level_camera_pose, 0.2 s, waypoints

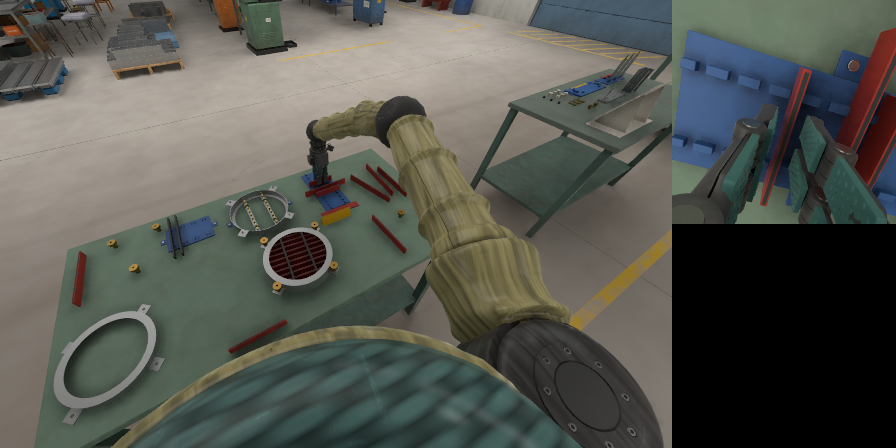R -73 734 918, 0 100 0, 49 0 -87, 22. Base. Camera 776, 0 76 65, 100 0 0
R482683479500600500549500413022 B500500500

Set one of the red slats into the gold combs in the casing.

R482683480500600501549500413000
